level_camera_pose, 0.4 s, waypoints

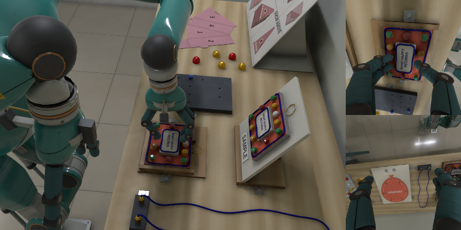R -131 480 365, 0 100 0, 15 0 99, 126, tips 0 -75 146, 12 74 147, -12 74 147. L 18 689 681, 12 99 -1, -99 12 7, 45, tips 0 32 146, 12 -31 147, -12 -31 147. Base. Camera 744, 2 68 74, 100 -3 0
R467620341500600500515500599126t500500500i500500500m500500500 L504672420512599499401512507045t500500500i500500500m500500500 B500500500

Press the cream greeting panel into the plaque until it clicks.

L507672420509600499401509507046m500501500
